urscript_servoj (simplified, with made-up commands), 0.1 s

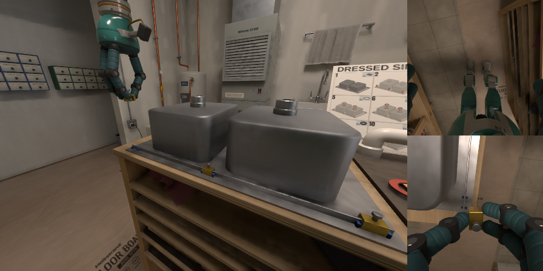R joints 113 57 -91 78 -70 87 109, 553 -195 180, 0 1 -100, -41 91 0, 12, tips 0 -14 145, 12 15 146, -12 15 146. L joints 122 46 -66 77 -68 110 -25, 468 71 349, 0 0 -100, 0 -100 0, 126, tips 0 75 145, 12 -74 147, -12 -74 147. Torso joints 466. Base. Head -46 20. Camera 172 -67 196, 65 -67 -34, -72 -70 0
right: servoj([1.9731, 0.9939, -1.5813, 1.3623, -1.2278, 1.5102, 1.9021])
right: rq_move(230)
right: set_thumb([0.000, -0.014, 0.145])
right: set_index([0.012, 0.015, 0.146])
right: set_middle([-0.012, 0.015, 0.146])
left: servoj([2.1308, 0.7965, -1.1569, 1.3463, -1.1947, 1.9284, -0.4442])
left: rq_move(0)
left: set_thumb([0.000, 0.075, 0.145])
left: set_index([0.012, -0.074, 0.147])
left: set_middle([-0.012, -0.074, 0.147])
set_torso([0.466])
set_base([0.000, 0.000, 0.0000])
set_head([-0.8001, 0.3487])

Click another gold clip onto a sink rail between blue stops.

right: servoj([1.9279, 0.9219, -1.5967, 1.2150, -1.2434, 1.4857, 1.9018])
right: rq_move(255)
right: set_thumb([0.000, -0.010, 0.144])
right: set_index([0.012, 0.012, 0.145])
right: set_middle([-0.012, 0.012, 0.145])
